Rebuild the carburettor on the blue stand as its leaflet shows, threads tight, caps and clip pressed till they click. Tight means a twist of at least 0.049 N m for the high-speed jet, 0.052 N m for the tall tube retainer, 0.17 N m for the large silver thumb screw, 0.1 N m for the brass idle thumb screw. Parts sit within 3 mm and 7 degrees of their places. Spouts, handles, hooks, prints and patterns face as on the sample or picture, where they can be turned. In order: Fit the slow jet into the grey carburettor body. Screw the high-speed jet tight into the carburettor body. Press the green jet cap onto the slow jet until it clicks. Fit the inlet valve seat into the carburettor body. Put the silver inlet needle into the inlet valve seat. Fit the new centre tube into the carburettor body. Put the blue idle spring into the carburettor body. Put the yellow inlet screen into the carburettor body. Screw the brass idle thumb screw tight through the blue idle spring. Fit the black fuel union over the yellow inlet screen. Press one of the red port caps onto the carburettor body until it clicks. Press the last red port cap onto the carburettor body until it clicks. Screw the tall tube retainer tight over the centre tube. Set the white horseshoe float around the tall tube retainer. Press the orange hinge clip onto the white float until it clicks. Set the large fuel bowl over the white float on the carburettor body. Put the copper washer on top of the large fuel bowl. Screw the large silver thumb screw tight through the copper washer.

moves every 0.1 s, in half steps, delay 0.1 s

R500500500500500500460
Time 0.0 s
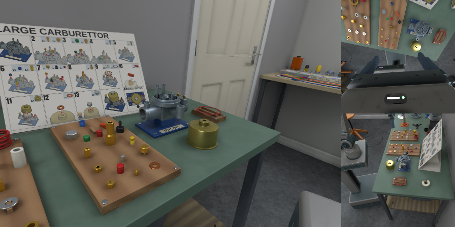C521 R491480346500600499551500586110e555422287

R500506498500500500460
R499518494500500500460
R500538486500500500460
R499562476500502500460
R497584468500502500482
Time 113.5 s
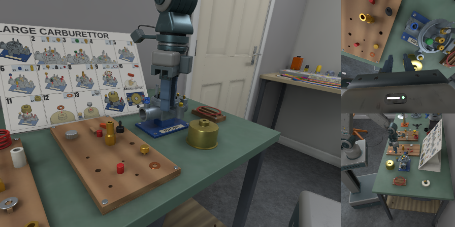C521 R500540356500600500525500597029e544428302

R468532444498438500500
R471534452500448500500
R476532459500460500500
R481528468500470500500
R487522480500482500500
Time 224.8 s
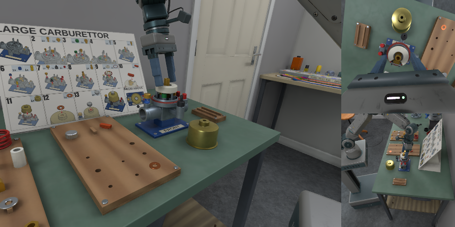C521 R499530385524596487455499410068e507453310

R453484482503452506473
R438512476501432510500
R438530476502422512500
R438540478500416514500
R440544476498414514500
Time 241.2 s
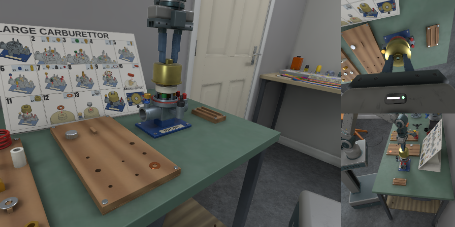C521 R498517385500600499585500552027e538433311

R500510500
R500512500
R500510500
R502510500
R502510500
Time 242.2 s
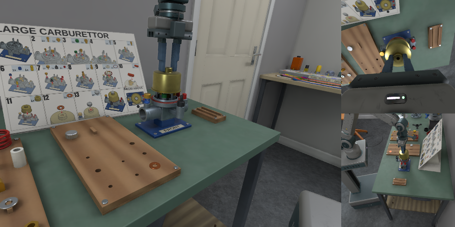C521 R499522385500600499585500552027e537434312

R500510498
R500510500
R500510500
R500512500
R500512500
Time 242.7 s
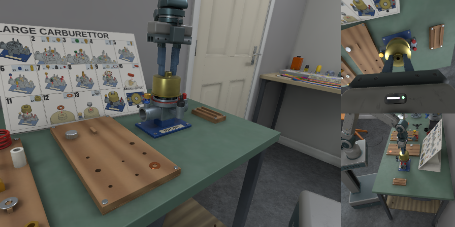C521 R498525385500600499585500552027e537434313

R500510500
R500510500
R502510500
R502508500
hold
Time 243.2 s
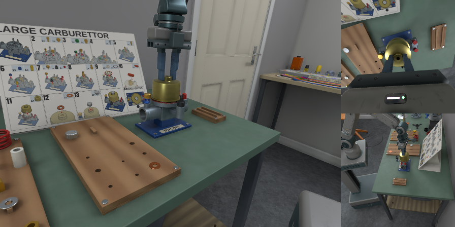C521 R499529385500600499585500552027e536435314

hold
hold
R500500500500500500510
R500500500500500500506
hold
hold
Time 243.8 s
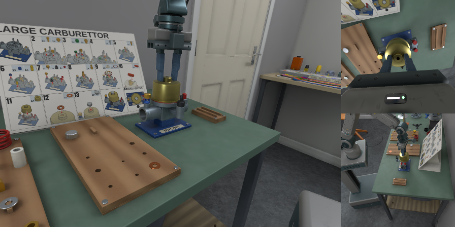C521 R499529385500600499585500552033e536435314

R500492500
R500480498
R498470488
R498470472
R498486446
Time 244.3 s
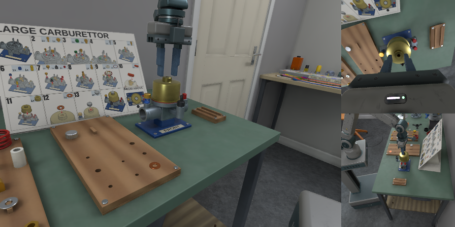C521 R498524384500600499585500552033e537434312

R497510420498498500500
R496532404498496500500
R496546398500494500500
R496554400500494500500
R494558400500494500500
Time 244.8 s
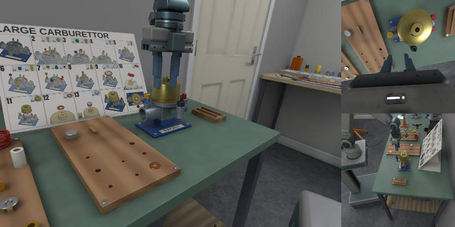C521 R498530362500600499584500555033e542428301

R494560404
R495562406500496500500
R496562414498496500500
R497560424498496500500
R498552440
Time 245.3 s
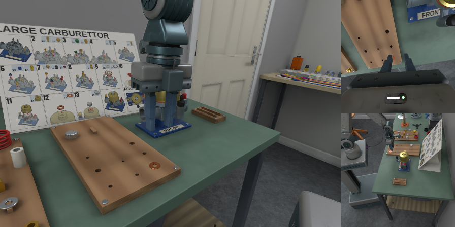C521 R497546338500600499582500558033e542426294

R498544454500498500500
R497536468
R499528482
R501518492
R499510496
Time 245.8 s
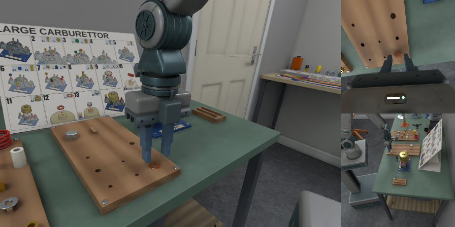C521 R497556329500600499581500559033e538427294

R500506498
hold
hold
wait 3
R500506500
R500512498
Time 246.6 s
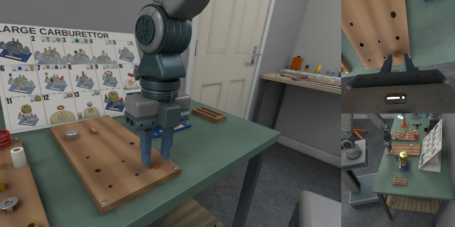C521 R497557329500600499581500559033e537428295

R500516498
R500516500
R500512500
hold
R500502500
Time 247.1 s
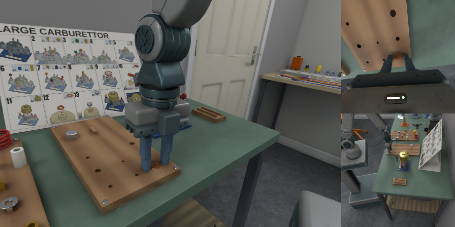C521 R497560328500600499581500559033e535429296

hold
R500502500500498500485
hold
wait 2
R500496500
R500484500500500500497
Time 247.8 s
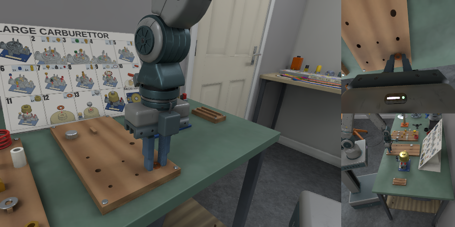C521 R497560328500600499581500559021e535429296

R499464510
R502444526
R503430550
R504424568
R504426582
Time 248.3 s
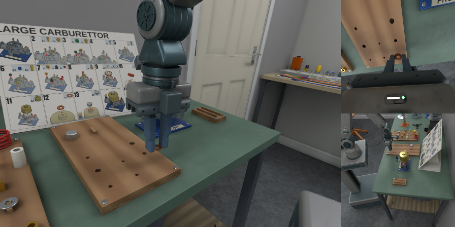C521 R497550333500600499580500559021e541427294

R504428588
R505434592
R505438594
R504442596
R504448598
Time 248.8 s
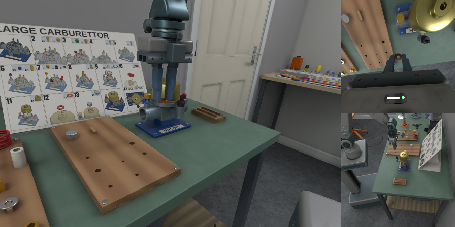C521 R498532356500600499580500559021e543427298

R505456594
R504468586
R504480574
R502496560
R502508542
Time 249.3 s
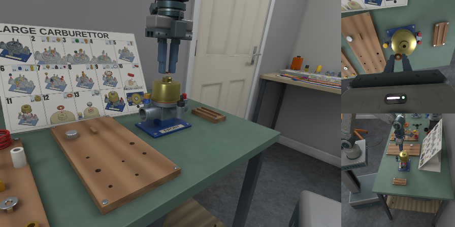C521 R498522379500600499581501559021e539431308

R499516524
R501516510
R501510504
R500506500
hold
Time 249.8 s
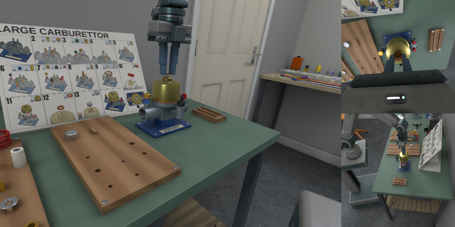C521 R499525385500600499581501559021e537434313

hold
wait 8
R500502500
R500504500
R500508500
hold
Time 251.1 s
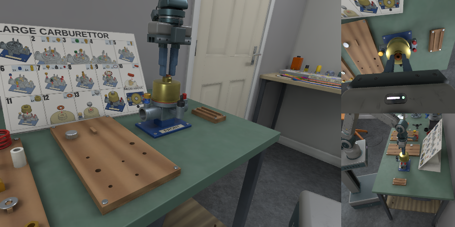C521 R499525385500600499581500559021e537434313

R500504500
hold
hold
R500502500500500500506
hold
hold
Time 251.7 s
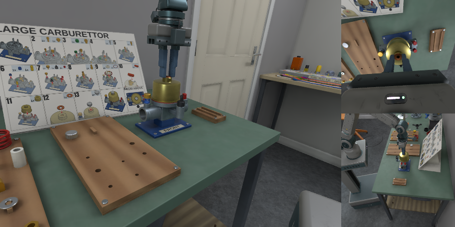C521 R499526385500600499581500559026e537435313

hold
R500494500
R500484500
R487476492500494500500
R462476477500482500500
R434488459500466500509
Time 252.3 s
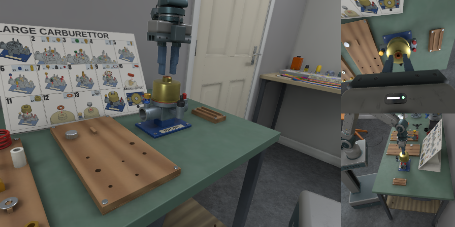C521 R498524384500600499580500560027e537434313

R412508446500452500500
R402526439500440500500
R399540440500434500500
R399548440500430500500
R401552439500428500500
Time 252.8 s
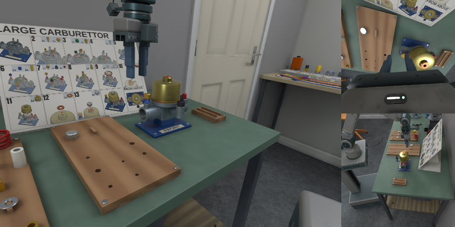C521 R477526371500600499547500588036e531436310

R405556443500432502500
R414560448500438502500
R423560452498448500500
R434558461500458500500
R449554469500470500500
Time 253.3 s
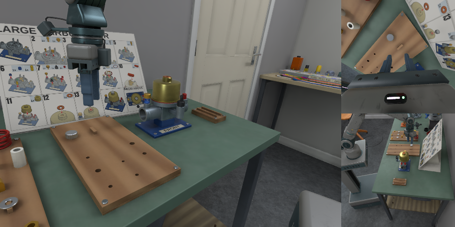C521 R454541357501600499491501600036e519444313

R464546477500478502500
R478538487500486502500
R489528493500492500500
R495520497500496500500
R498510498
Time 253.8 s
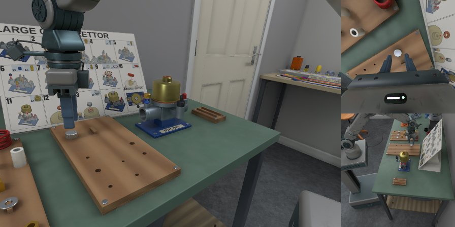C521 R445552351501600499473501596036e512450315

R500504500
hold
hold
R500500500
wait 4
R500508500
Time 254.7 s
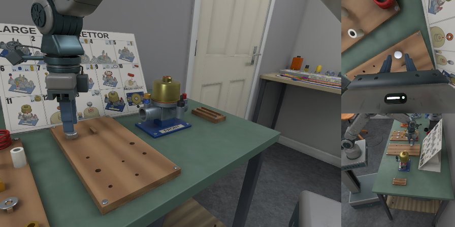C521 R445554351500600499472501596036e511451315

R500516500
R500522500
R500522500
R500516500
R500508500
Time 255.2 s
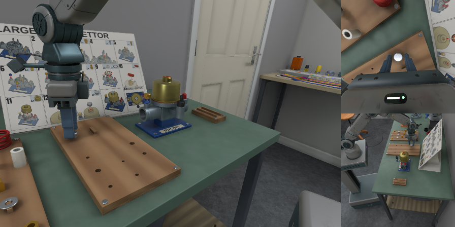C521 R445558351500600499472501596036e510453316

R500502500
R500502500500500500484
R500500500
hold
hold
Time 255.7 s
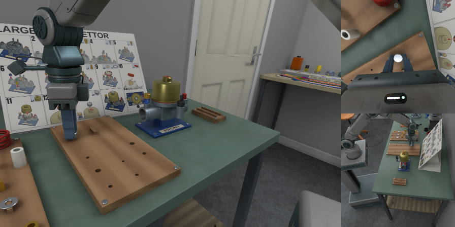C521 R445559351500600499472501596024e510453316

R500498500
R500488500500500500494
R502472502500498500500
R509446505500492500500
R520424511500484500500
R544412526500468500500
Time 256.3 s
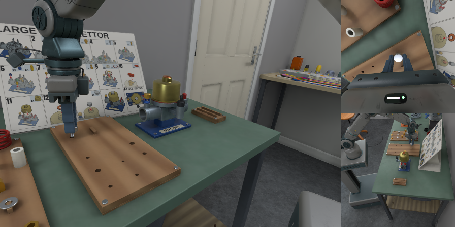C521 R445553352500600499470501595024e512451315

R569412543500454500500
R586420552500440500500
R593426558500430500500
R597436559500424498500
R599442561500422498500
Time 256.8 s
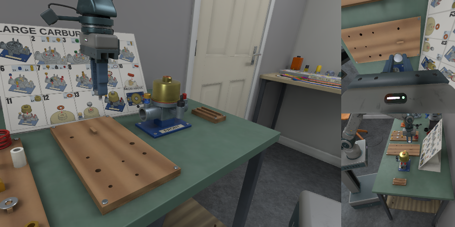C521 R462532362500600500433500574024e529440316

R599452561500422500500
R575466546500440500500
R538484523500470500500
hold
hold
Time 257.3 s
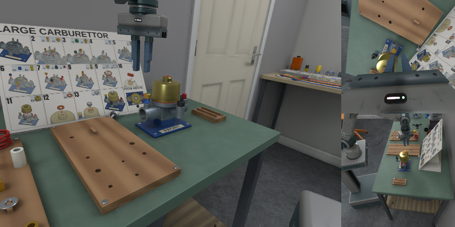C521 R482522375500600499404500529018e543435318

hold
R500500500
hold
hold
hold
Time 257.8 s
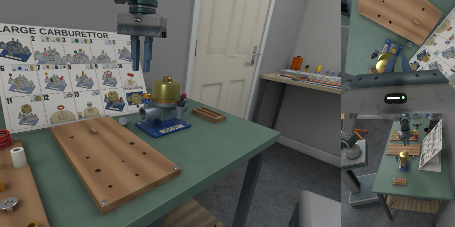C521 R482522374500600499404500529018e543435318

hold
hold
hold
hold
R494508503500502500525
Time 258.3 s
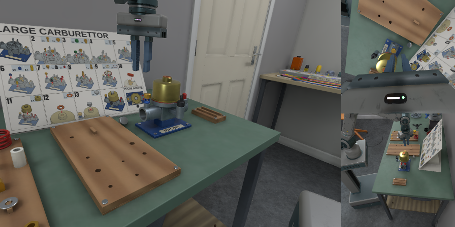C521 R482522374500600499404500529018e543435318

R489520508502506500500
R480536513504514497500
R474548516506522497500
R470558516508530497500
R468562519510534497500
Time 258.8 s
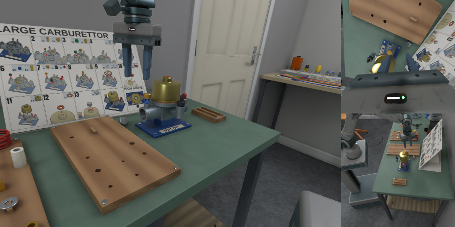C521 R478528377501600502407501537043e539438321

R470562518509536495500
R470562518507534495500
R474562516507530495500
R478558515505526495500
R481552511504520497500
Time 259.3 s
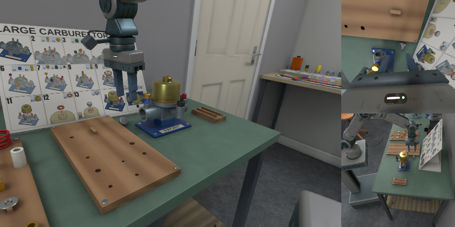C521 R471544381507599507422501563043e526447325

R487544508504514497500
R492532503
R496522501502504500500
R498512502
R500506502
